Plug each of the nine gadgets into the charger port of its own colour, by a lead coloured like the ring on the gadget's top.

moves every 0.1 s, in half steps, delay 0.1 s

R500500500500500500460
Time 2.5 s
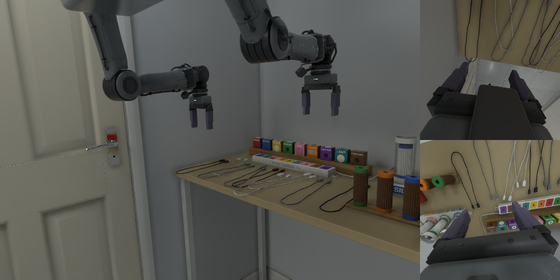C511 R591533505500600500437500578094e533480435 L489548566500600500563500422094e429500498

R493504485502500498460 L489500485500496500500
R481510460505500492460 L473500464500490500500
R467518435509500489500 L455504438500486500500
R462520423511500487460 L444504425500484500500
R458520415511500485460 L438502417500480500500
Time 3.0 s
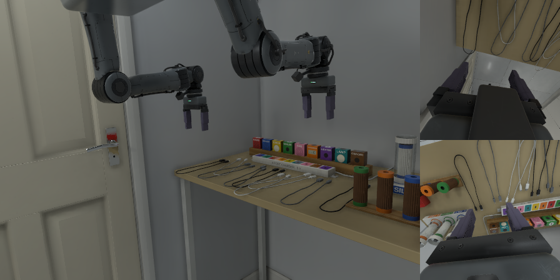C511 R586536495506600505437500578063e526488426 L482548557500600500569500427094e422501492

R455522408513500485472 L435502411500478500500
R451524402513500483500 L429502404498476500500
R452524398513500483500 L425502402498476500500
R452522398513500483500 L427504404500476500500
R452522400513500483500 L427504406500476502500
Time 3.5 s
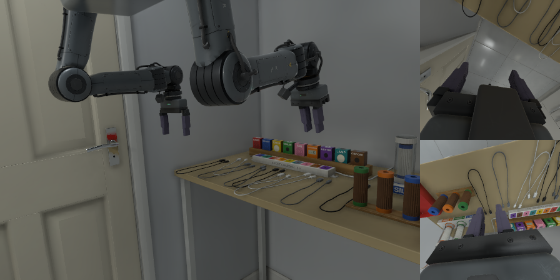C511 R573541469522596518437500578027e505501395 L463548531501600500583499444094e400498471

R453520406513500483500 L433502411500478502500
R459520413513500485500 L438500417500480500500
R464518425511500487500 L445502428500482500500
R469514437509500489500 L455502438500486500500
R481508456507500492500 L471500460498490500500
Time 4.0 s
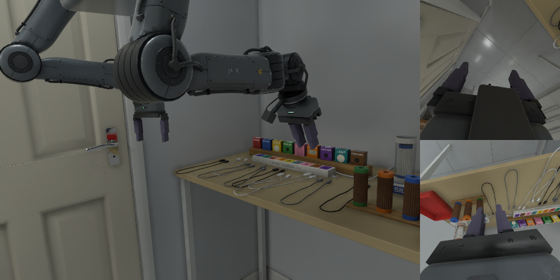C511 R561547445535589529437500578027e478496369 L446549508500600500592500461094e374483458

R491504481502500496500
hold
L502500502
hold
hold
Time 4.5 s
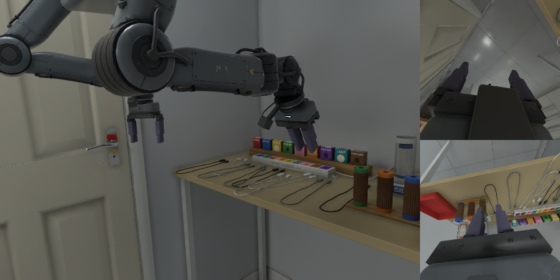C511 R560547441537588530437500578027e472493364 L443549505500600500593500464094e370478455

R500502500 L500502500
R500512500e502512498 L500512500e496510504
R500528500e502528498 L500528500e496528504
R500542500e502540498 L500542500e500540500
R500548500e502542498 L500548500e502542496
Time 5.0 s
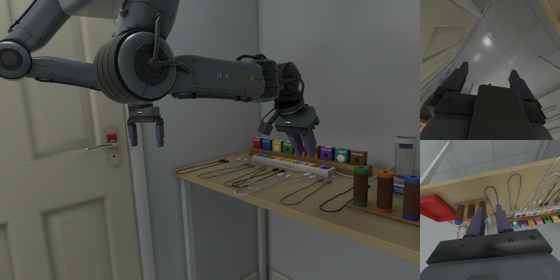C511 R560552441537588530437500578027e472496364 L443553505500600500593500464094e370481456

R500548500e502542500 L500548500e502542496
R500542500e500542500 L500542502e500540500
R500528500e498540502 L500528502e494538506
Re498524502 L500512500e494522506
Le496504502
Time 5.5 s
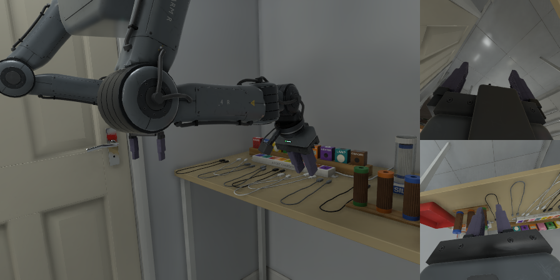C511 R560562441537588530437500578027e473507364 L443564505500600500593500464094e370492455

hold
hold
R500502500
hold
B500500504
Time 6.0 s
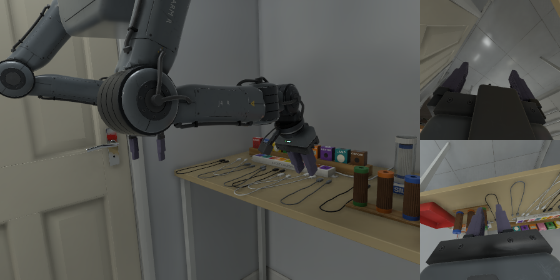C511 R560562441537588530437500578027e472508364 L443564505500600499593500464094e370493456

B500499510
B500498516
B500497522
B500496529
B500496535
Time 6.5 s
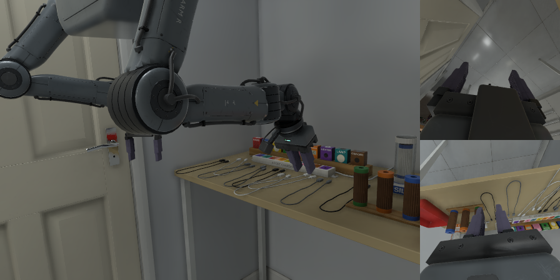C511 R560562447535588532433500574027e476508364 L440564504500600499595500469094e369493451

B500495540
B500494546
B500494551
B500494556
B500493561
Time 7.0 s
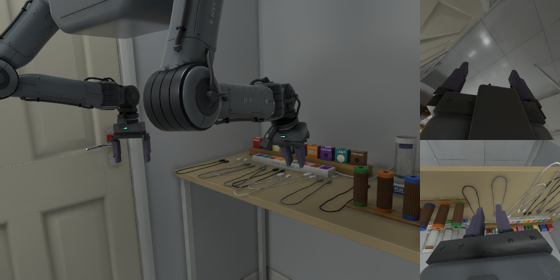C511 R558562463529588538421500561027e489508367 L430564498500600499599500486094e370493436

B500492565
B500491569
B500491572
B500491575
B500491578
